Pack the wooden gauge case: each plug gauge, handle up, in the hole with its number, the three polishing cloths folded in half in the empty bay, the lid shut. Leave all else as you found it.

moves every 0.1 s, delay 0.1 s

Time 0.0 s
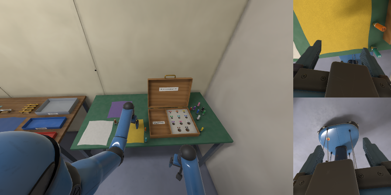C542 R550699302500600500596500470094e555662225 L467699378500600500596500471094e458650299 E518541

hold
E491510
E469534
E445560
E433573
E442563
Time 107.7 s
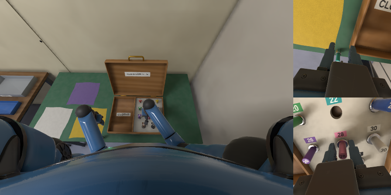C562 R503711319501600500600499500032e547654252 L415695300500600500600500501035e452654231 E500560

R500469500
R500464500500500500503
R500467500
R500479500
hold
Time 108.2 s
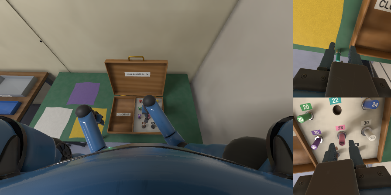C562 R503695319500600500600500500035e546654254 L415695300500600500600500501035e452654231 E500560

hold
hold
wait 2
B500501499
B499504498
B497509495
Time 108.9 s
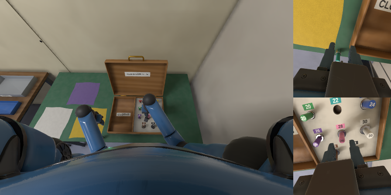C562 R503695318500600500600500500035e546654254 L415695300500600500600500501035e451654231 E500560

B495515492
B494520490
B492524488
B491527486
B490531483
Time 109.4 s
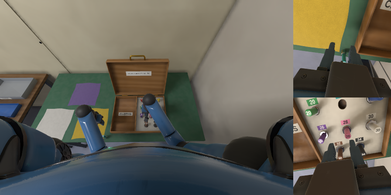C562 R503695318500600500600500500035e545654253 L415695300500600500600500501035e450654231 E500560

B489535481
B488539480
B487541479
B487543477
B486545476
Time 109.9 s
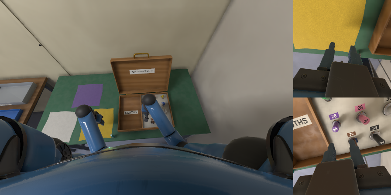C562 R503695318500600500600500500035e544654253 L415695300500600500600500501035e449654231 E500560

B486547475
B485548474
B486548474
B485548475
B486547476
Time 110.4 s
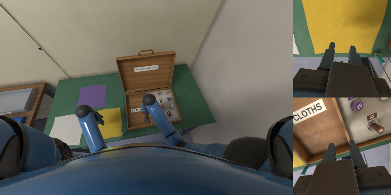C562 R503695319501600500600499500035e546654254 L415695300500600500600500501035e452654231 E500560

B486546476
B486545476
B487543477
B488540479
B489536481
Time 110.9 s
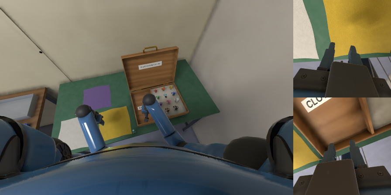C561 R503695319501600500600499500035e545654253 L415695300501600500600499501035e450654231 E500560

B489533482
B491529484
B492525487
B493521489
B494517491
